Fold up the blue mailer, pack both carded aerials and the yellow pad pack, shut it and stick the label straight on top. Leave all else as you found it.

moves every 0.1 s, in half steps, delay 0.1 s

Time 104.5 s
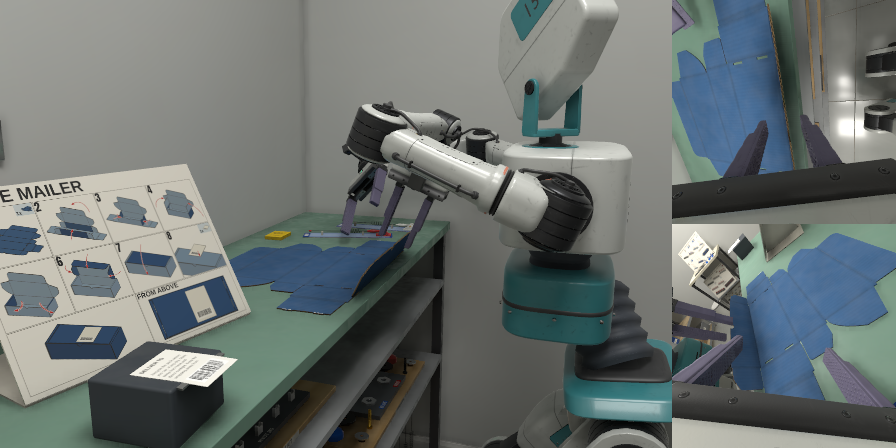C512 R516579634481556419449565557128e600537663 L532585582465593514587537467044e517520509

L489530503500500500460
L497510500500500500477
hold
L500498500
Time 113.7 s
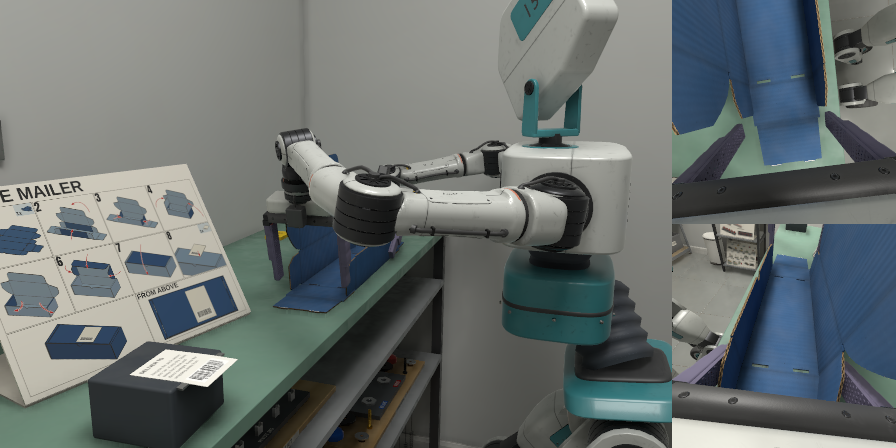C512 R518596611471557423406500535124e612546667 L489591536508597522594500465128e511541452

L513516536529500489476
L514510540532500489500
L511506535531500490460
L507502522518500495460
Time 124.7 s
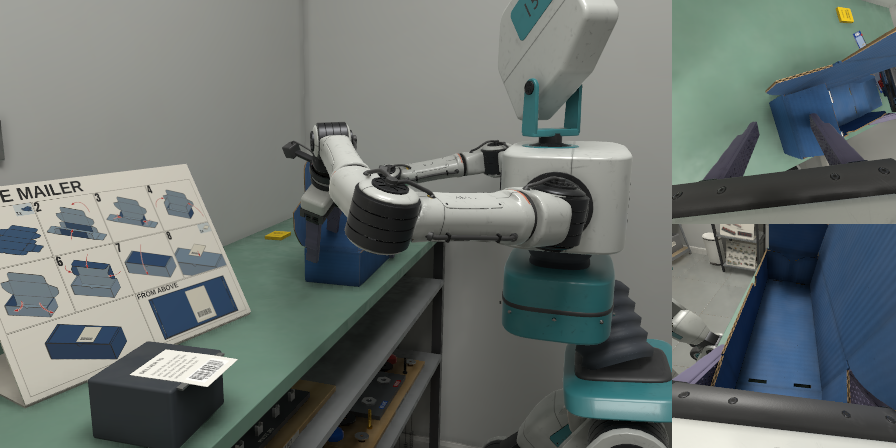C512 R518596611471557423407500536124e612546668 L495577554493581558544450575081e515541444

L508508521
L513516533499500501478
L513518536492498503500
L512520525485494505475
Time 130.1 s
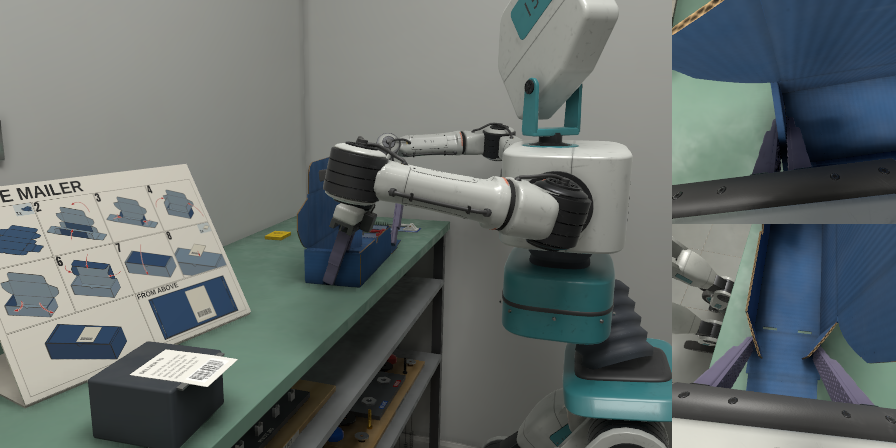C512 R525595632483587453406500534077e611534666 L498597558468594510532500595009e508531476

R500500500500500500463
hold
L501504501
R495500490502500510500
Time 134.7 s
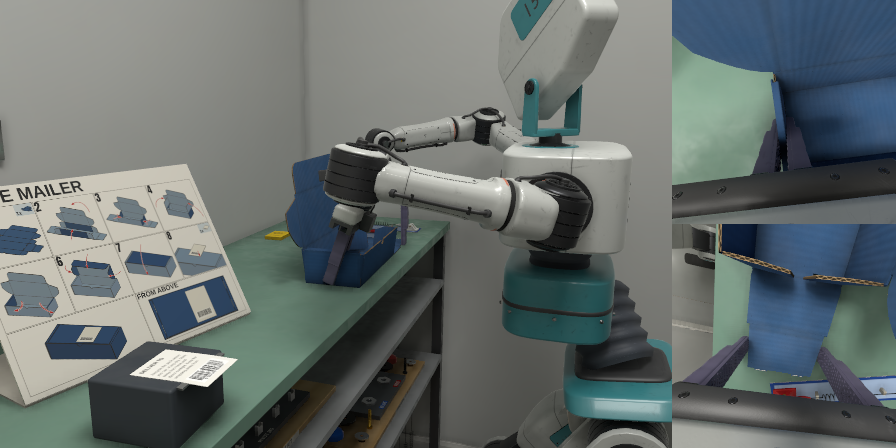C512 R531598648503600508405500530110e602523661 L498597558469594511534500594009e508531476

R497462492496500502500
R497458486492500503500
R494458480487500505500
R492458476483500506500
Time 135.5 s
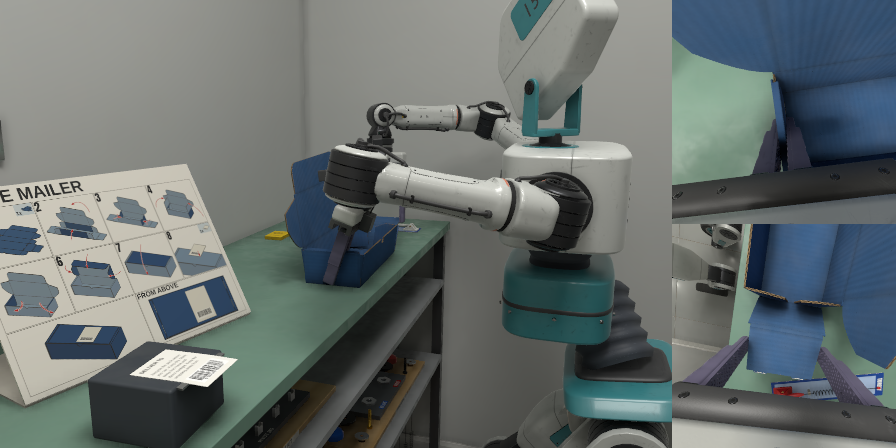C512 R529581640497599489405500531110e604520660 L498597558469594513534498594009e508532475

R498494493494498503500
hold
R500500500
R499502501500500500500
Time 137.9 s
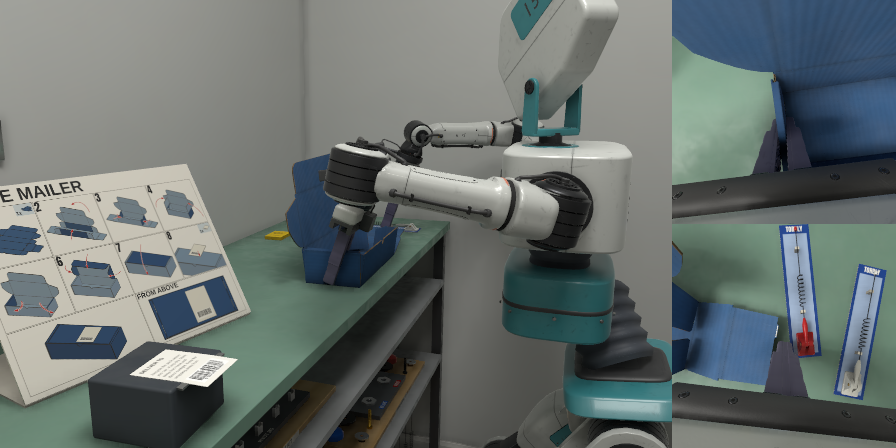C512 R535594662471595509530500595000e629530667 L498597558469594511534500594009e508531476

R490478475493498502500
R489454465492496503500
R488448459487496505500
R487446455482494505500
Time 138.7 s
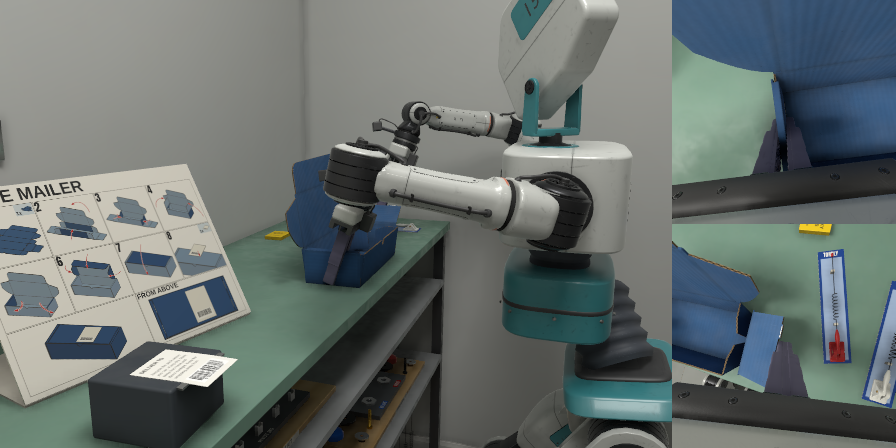C512 R530576646464593488523522595000e627527666 L498597558469594511534500594009e508531476

R483482457475492507540
R484494464478492507540e497504500
R484502467480494506530
R486508471483494506500
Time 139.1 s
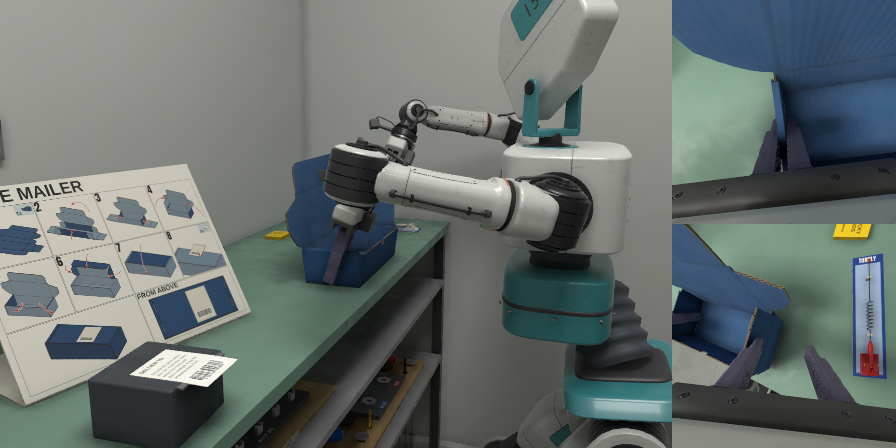C512 R525573636461586468515541590078e625528667 L498597558469594511534500594009e508531476

R486514471485494505500
R484518464486496503500
R486518460490498502504
R490512472496498502500
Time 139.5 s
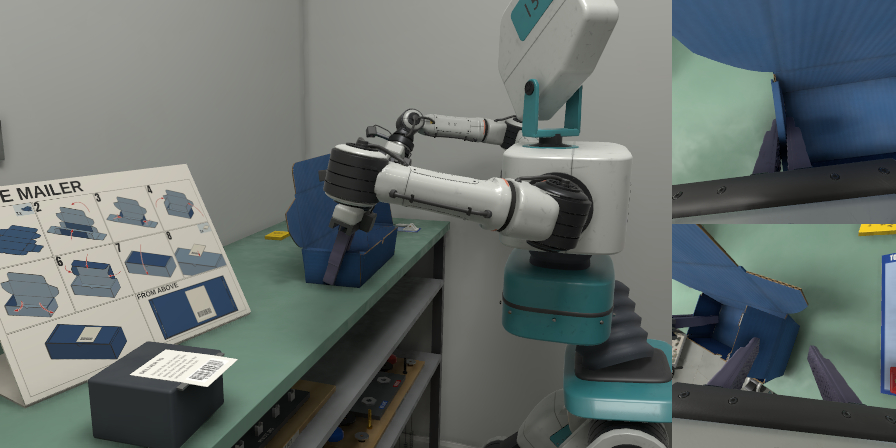C512 R523576629459581459511549586081e624530667 L498597558469594511534500594009e508531476

R495504487499500501489
R494508480
R490516464500500500478
R491518462507502498500
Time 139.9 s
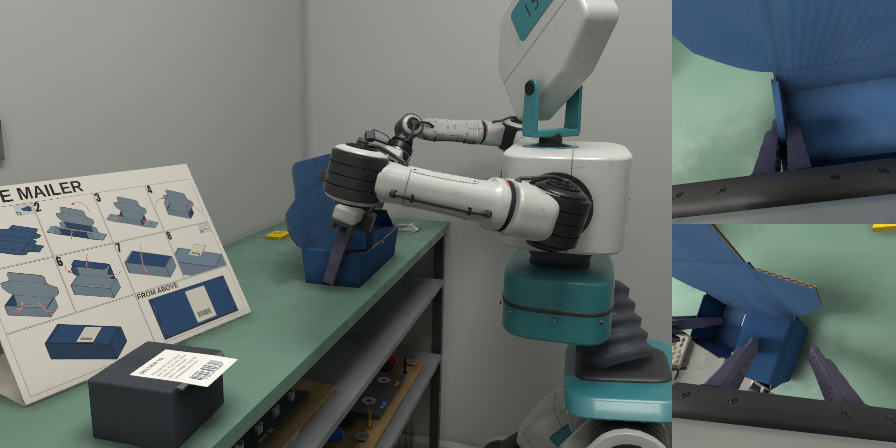C512 R521578624459580457510551586078e623530667 L498597558469594511534500594009e508531476

R495520473515504495484
R499522483527508492500e471458484
R503524494534510490494e469450480
R504526501532510489500e467460480
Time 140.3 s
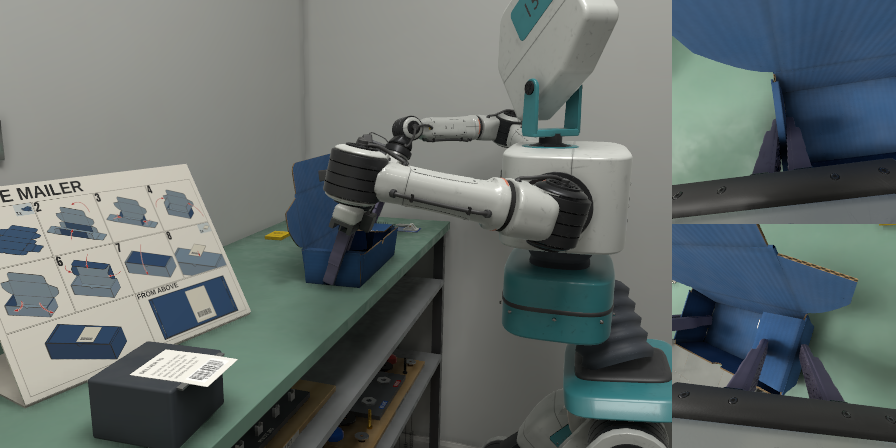C512 R520582619461587472516537591047e618525665 L498597558469594511534500594009e508531476

R504534504528510490494
R505536507527510492500
R506540505525508490496
R503538506522506491500
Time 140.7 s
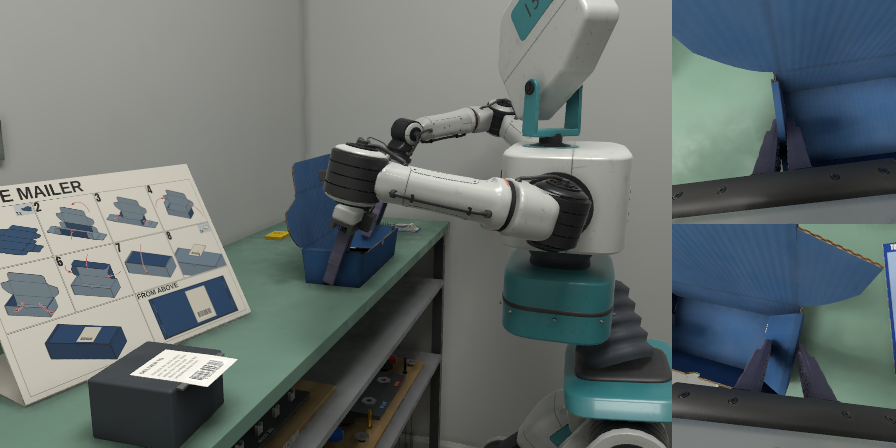C512 R521588620465594494525515595037e611518661 L498597558469594511534500594009e508531476

R502538507520506494500
R502526507517506496500
R502508504511504500477
R502498504
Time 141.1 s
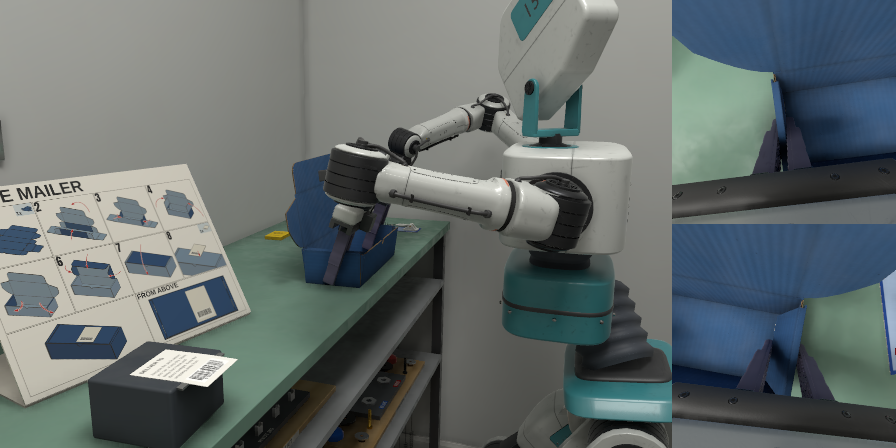C512 R522594621469595509530501595028e603514657 L498597558469594511534500594009e508531476

R501496501
R502496504
R500496506
R502496507
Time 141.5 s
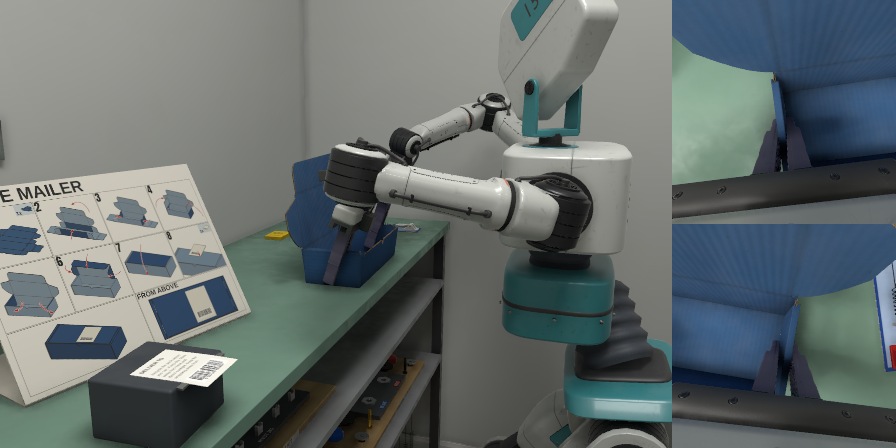C512 R522594622469595509531501595016e604514657 L498597558469594511534500594009e508531476

R502498507501500501492 L500504500500500500525
R500498506503500500492
R500500506501500499492
hold
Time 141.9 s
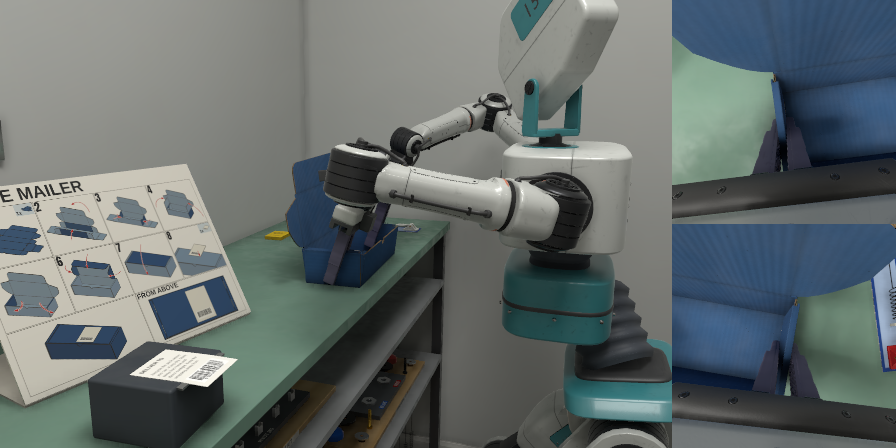C512 R522594623469595510531500595014e604514657 L498597557469594511534500594025e508531475

R500500500500500500493
R500498497500498500495
R500498497499498501495 L503498503
L516466501e506474503
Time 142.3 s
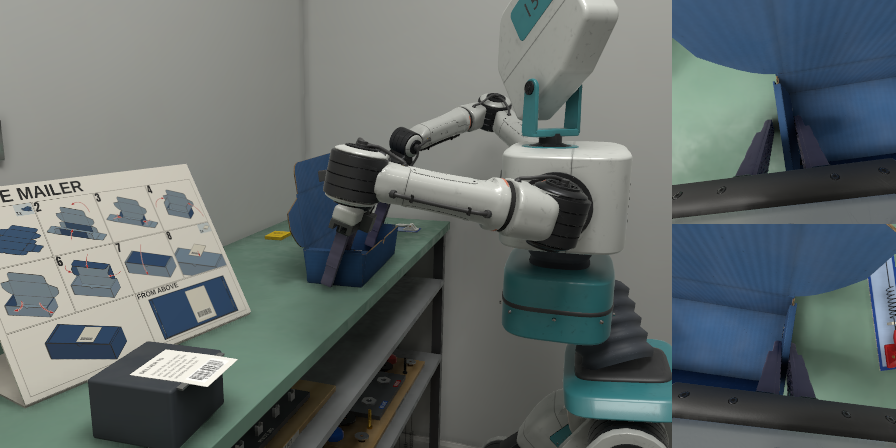C512 R522594624469595511531499595009e604514657 L498597557469594511534500594033e508531475

L525428499
L521410498
L511416497
L503448497
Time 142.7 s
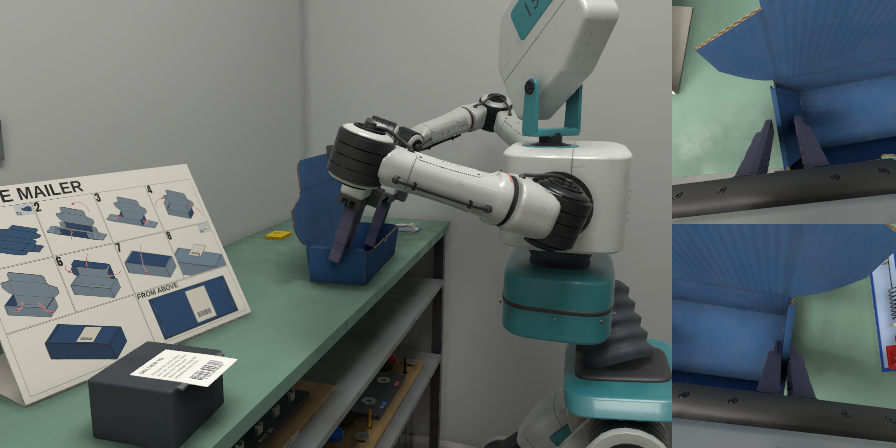C512 R522594623469595509530501595009e605514658 L502582557469594511534500594034e510524475

hold
R499500499500500500500
hold
L500500500
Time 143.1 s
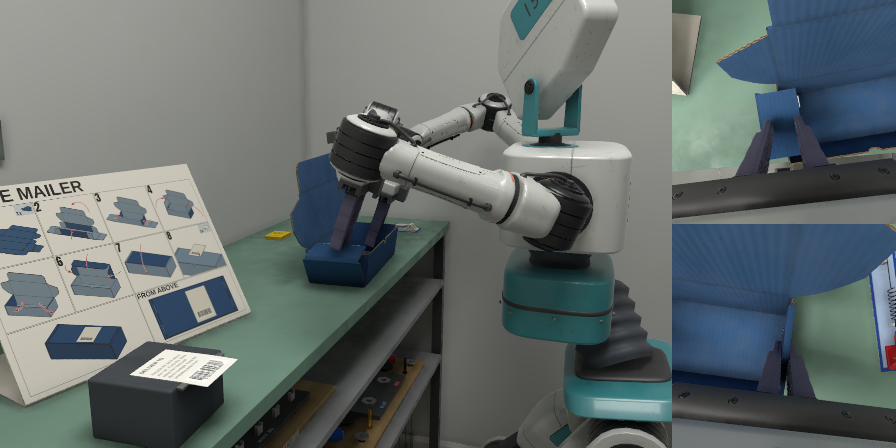C512 R522594623469595510530500595009e604514657 L502578557469594511534500594034e511521475

hold
L500500500500500500466
hold
hold
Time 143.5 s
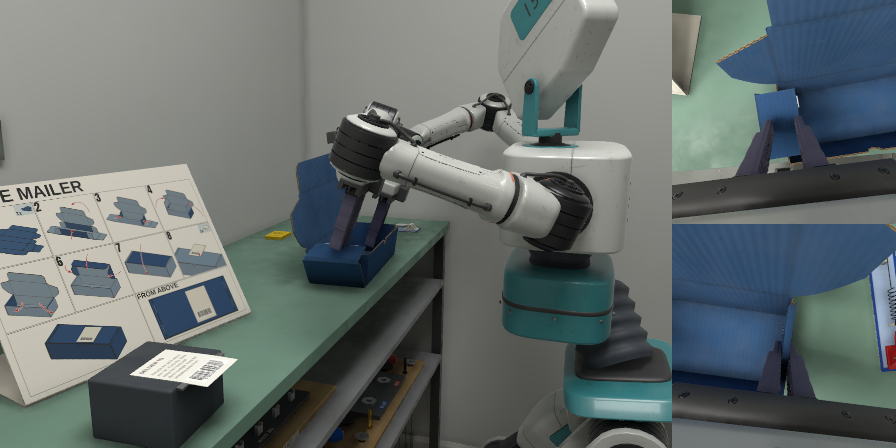C512 R522594623469595510531500595009e604514657 L502578557469594511534500594023e511521475

hold
hold
hold
R500498500
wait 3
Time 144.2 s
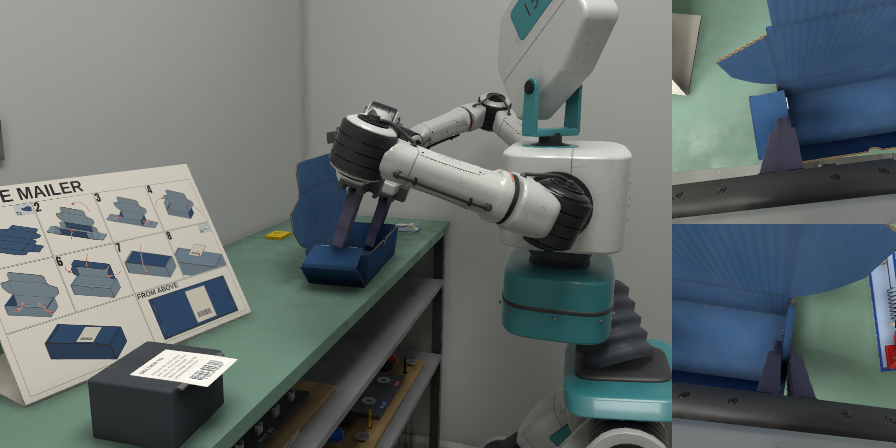C512 R522594623469595510531499595009e604514657 L502578557469594511534500594000e511521475

L496506499514502494500
L494510497528504490500
L494518495529506492500
L497526497524508492500
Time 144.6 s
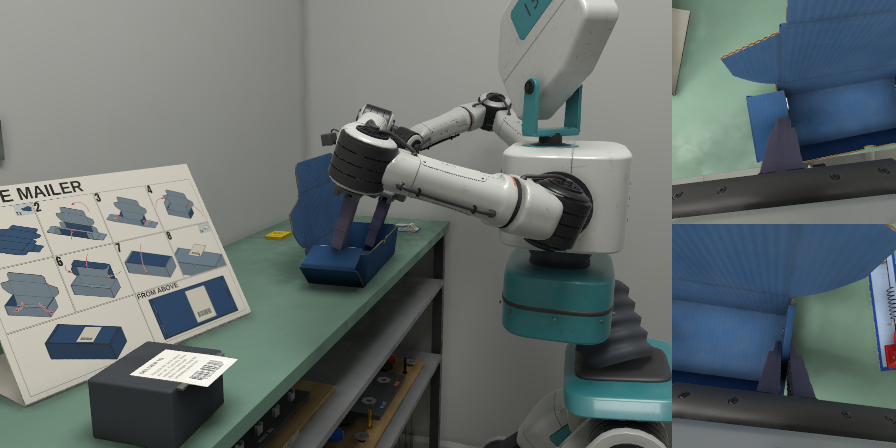C512 R522593623469595511531499595009e604514657 L501579557474593524535486592000e510525468

L499530499513506495500
L497534497
hold
hold
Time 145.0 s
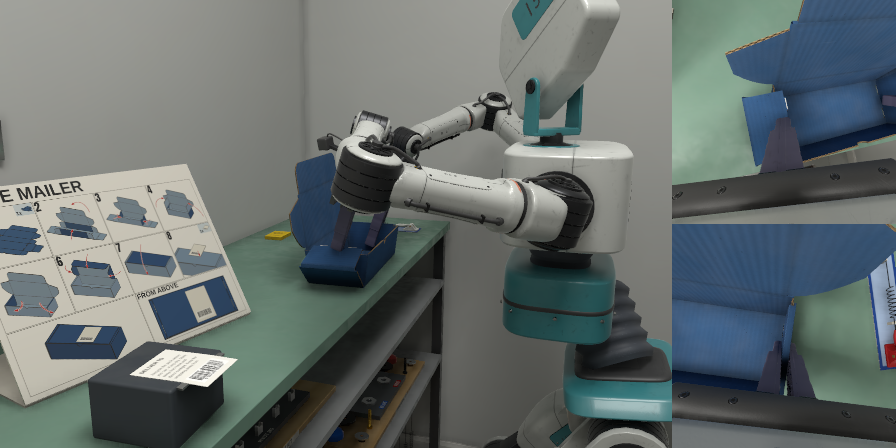C512 R523593623469595511531499595009e604514657 L501579557476590535538475589000e511530459

hold
L497534494
R497506500
R497516500
R499524499
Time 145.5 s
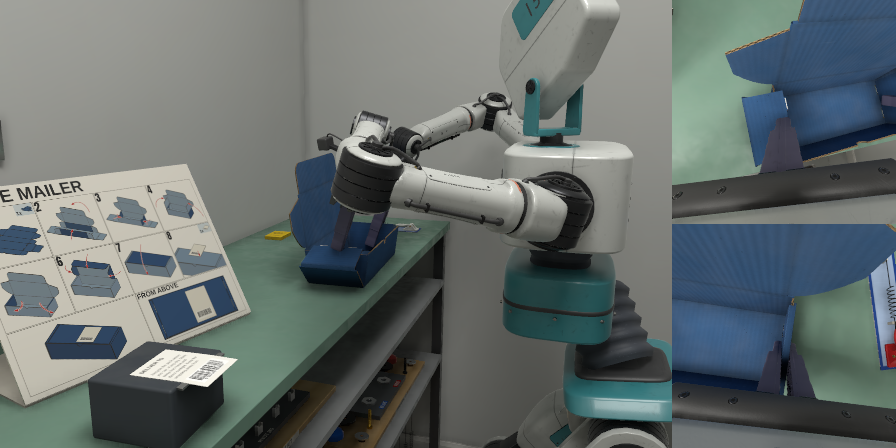C512 R523594623469595510531500595009e604514657 L502579557477590536538475589000e511530459

R499532499
R499540499 L497534494493500496500
R500544500
R500540500
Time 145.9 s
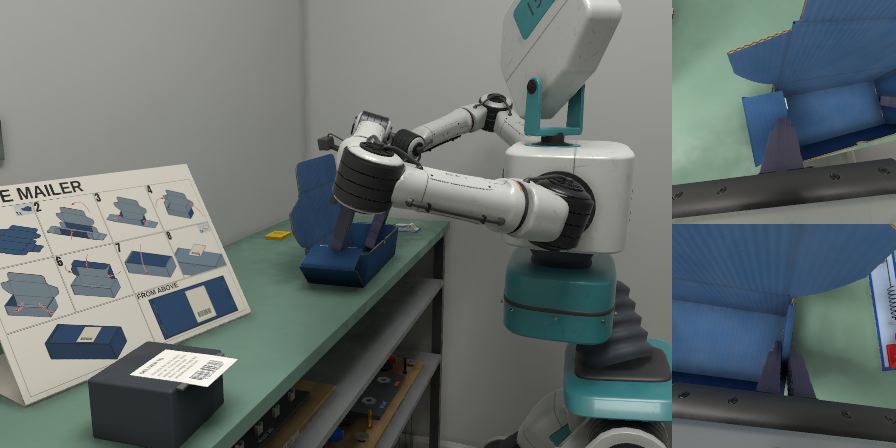C512 R522595623468594511531500595009e604515658 L502579557476590536538475589000e511531459

R500536500
hold
hold
hold
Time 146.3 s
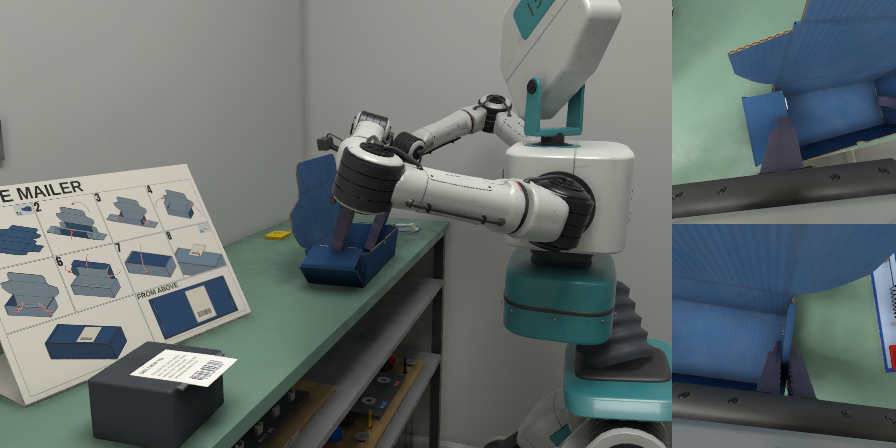C512 R522596623467594511531500595009e604515658 L501579557477590536538475589000e511531459

L495502493
L494474486491504498540
L493464475492528503540
L491474459489552506540
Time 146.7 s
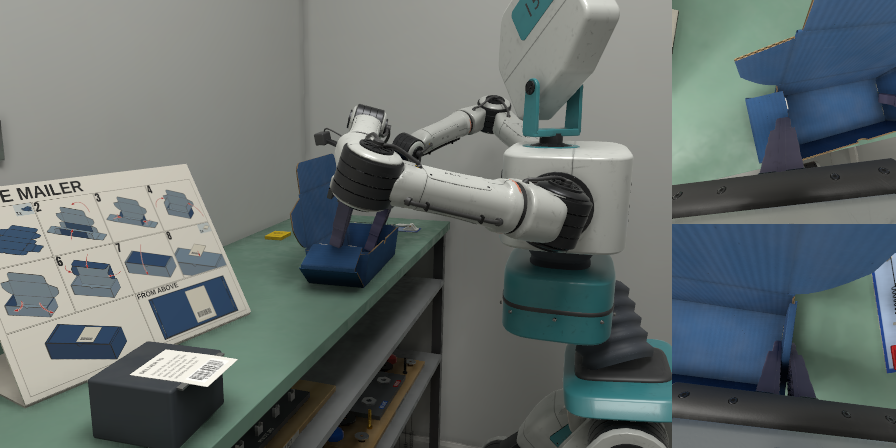C512 R522597623467594511531500595009e604516658 L501574553479592534546479586000e512529458

L490488452489564506540
L491492454487566505540
L492496455486564506540e509504476
L493498461488564508540e508500483
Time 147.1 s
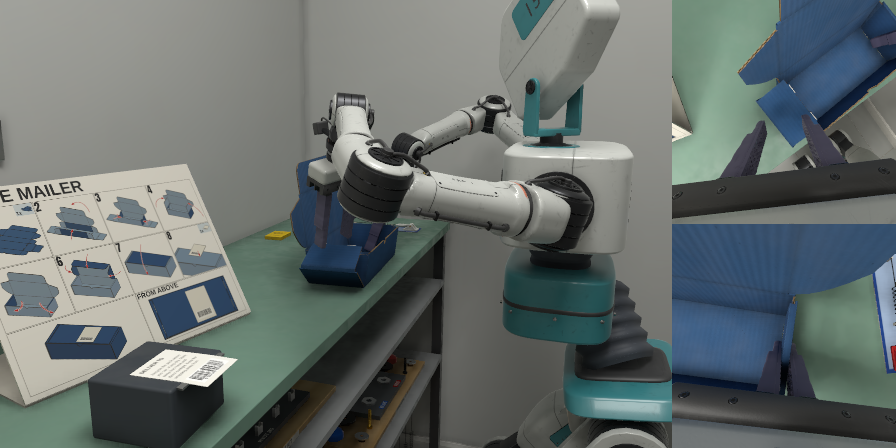C512 R522597623467594511531500595009e604516658 L499572544490594533579487560067e513532451

L493506466488566508540
L492516471486566506532
L492530479487564505500
L488544489487564505500
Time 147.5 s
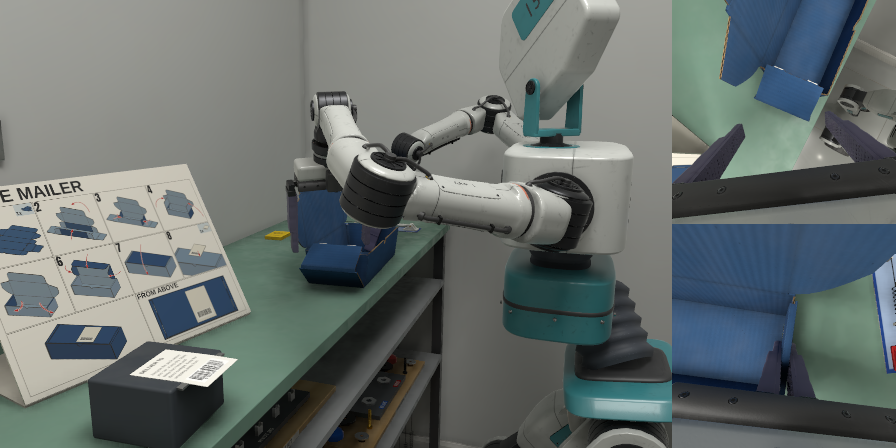C512 R522597623467594511531500595009e604516658 L498575536501597526599497510128e514534450

L484556499488566508500
L485566508490560507500
L491566519504536501500
L497558530518512495500
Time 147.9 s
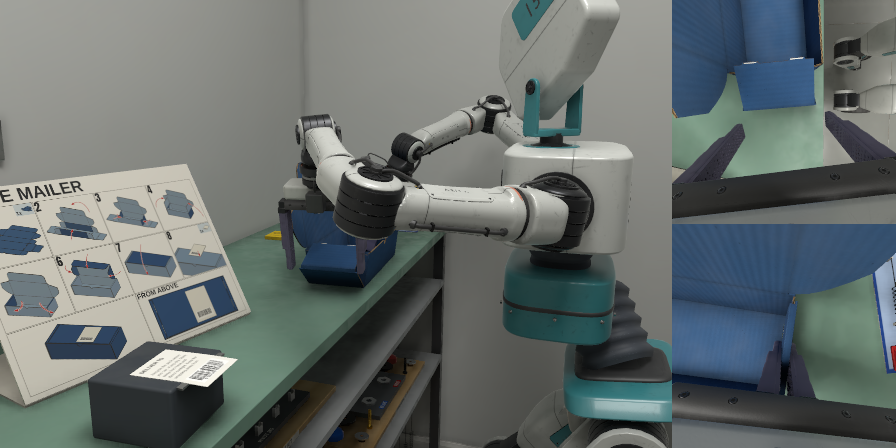C512 R522597623467594511531500595009e604516658 L496588538507598520595500469128e511540454

L504544537529502492500
L510530542534500490500
L510520545532498489500
L510514542529500489500
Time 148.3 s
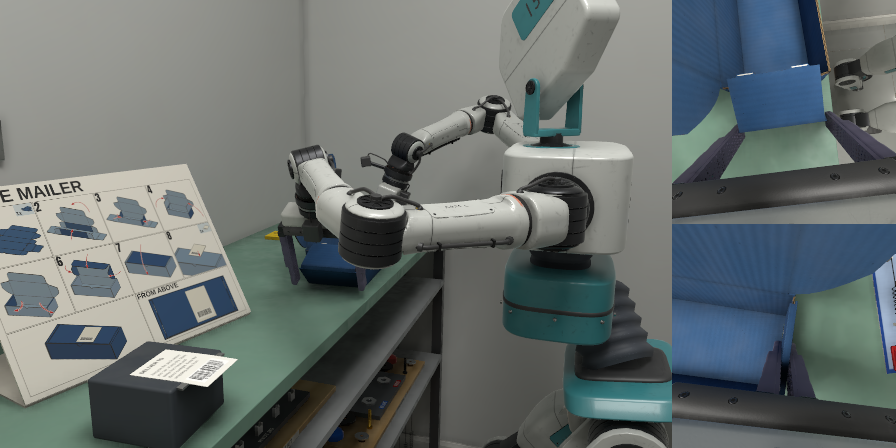C512 R522597623467594511531500595009e604516658 L498595545513591539595500468128e512547449

L505508527518500495500
hold
hold
hold
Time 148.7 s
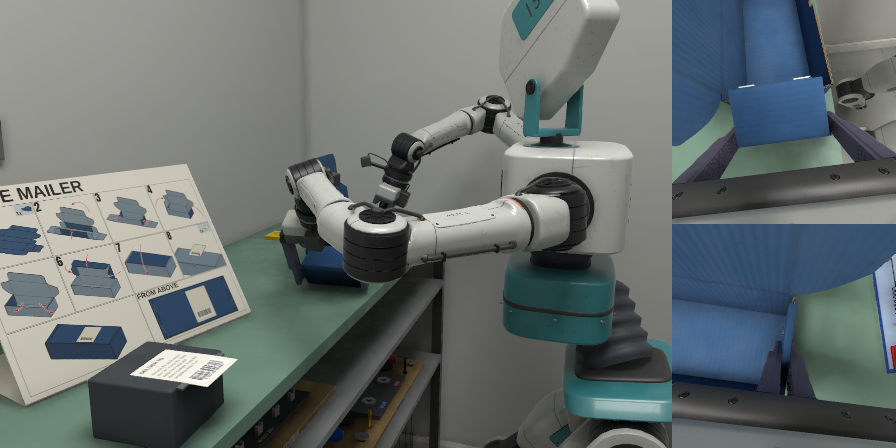C512 R522597623467594511531500595009e604516658 L499596549516586549595501469128e513552447

hold
hold
L496504502
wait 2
L497504500
hold
